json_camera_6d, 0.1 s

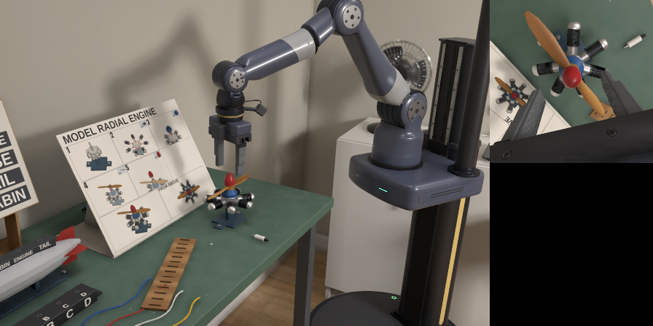R -39 6 1322, -2 94 35, 65 28 -71, 69. Base. Camera 625, 2 -94 -35
{"arm": {"position": [-0.039, 0.006, 1.322], "rotation": [0.757, -0.216, 0.617, 0.653, 0.275, -0.705], "gripper": 0.069}, "base": [0.000, 0.000, 0.000]}

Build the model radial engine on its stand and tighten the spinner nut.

{"arm": {"position": [-0.038, -0.037, 1.306], "rotation": [0.757, -0.217, 0.617, 0.654, 0.275, -0.705], "gripper": 0.071}, "base": [0.000, 0.000, 0.000]}
